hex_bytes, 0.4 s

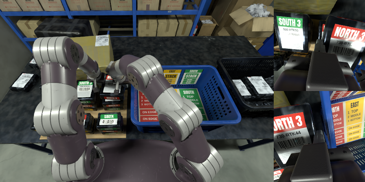R -69 654 498, 19 94 28, 98 -19 -4, 0. L -235 648 509, -5 95 30, 100 6 -3, 0. Base. Head 0 55. Camera 890, 0 82 57, 100 0 0

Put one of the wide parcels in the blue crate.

8EFB7C5E680A8007D3FFF91DAF952A80A7FE7CEFFF800800800800800
